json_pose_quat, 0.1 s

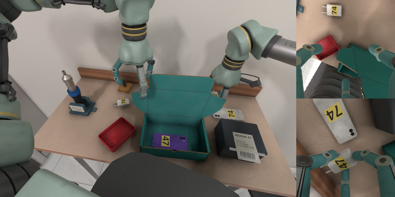R 563 -78 905, 1 0 -100, -72 69 0, 35, tips 0 -27 146, 20 11 145, -23 12 146. L 411 189 1016, -2 1 -100, 94 -34 -3, 98, tips 0 57 147, 49 -28 147, -50 -28 147. Base. Camera 101 30 1311, 64 25 -73, 36 -93 0
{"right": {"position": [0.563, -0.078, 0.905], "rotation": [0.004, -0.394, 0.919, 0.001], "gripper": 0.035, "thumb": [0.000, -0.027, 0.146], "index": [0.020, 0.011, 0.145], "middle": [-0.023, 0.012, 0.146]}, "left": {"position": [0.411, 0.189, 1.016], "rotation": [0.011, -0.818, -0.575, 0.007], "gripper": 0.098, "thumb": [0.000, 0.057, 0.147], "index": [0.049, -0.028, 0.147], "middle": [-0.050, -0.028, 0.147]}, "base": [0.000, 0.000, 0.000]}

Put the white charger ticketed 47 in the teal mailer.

{"right": {"position": [0.532, -0.130, 0.920], "rotation": [0.001, -0.469, 0.883, 0.002], "gripper": 0.020, "thumb": [-0.001, -0.011, 0.140], "index": [0.008, 0.004, 0.139], "middle": [-0.007, -0.001, 0.137]}, "left": {"position": [0.410, 0.189, 1.016], "index": [0.050, -0.029, 0.147], "middle": [-0.049, -0.028, 0.147]}}
